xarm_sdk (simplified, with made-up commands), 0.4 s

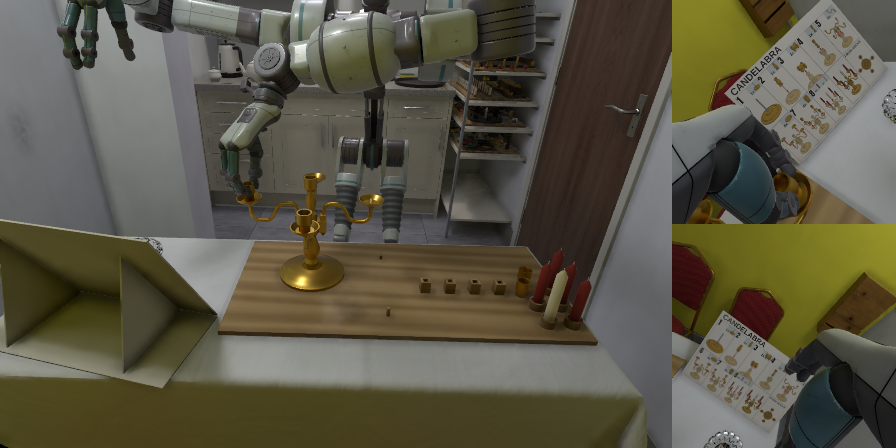R 604 -509 486, 0 0 -100, 100 0 0, 119, tips 21 -14 152, 30 130 154, 6 130 155. L 638 -218 238, 0 5 -100, -93 37 2, 17, tips 23 -40 153, 34 -77 154, 8 -77 155. Base. Camera 1419 96 565, -88 -14 -46, -16 99 1
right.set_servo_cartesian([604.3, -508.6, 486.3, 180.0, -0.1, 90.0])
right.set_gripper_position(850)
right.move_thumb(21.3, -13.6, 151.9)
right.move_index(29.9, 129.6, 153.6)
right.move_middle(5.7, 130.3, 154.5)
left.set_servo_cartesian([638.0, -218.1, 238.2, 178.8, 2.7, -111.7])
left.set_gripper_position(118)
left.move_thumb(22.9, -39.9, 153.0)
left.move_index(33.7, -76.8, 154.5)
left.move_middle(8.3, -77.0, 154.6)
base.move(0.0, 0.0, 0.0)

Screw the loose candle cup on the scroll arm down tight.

right.set_servo_cartesian([604.3, -509.4, 486.1, 180.1, 0.0, 90.0])
right.move_index(30.0, 129.5, 153.6)
right.move_middle(5.7, 130.2, 154.5)
left.set_servo_cartesian([638.5, -217.6, 239.1, 178.0, 0.8, -149.9])
left.set_gripper_position(12)
left.move_thumb(23.8, -65.7, 143.6)
left.move_index(31.6, -64.5, 150.6)
left.move_middle(7.8, -62.7, 148.6)
base.move(0.0, -0.1, 0.0)
